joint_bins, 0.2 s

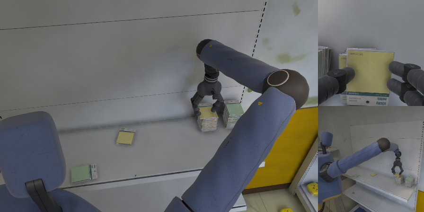R joints 121 25 -126 85 -71 30 28, 882 -191 140, -1 1 -100, -48 88 1, 52, tips 0 -37 177, 15 37 178, -15 37 178. Torso joints 879. Base. Camera -138 -337 1082, 69 27 -67, 35 -94 -1

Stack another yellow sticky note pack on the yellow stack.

125 125 125 117 128 130 116 63 128 128 128 128 128 128 128 128 128 128 128 128 128
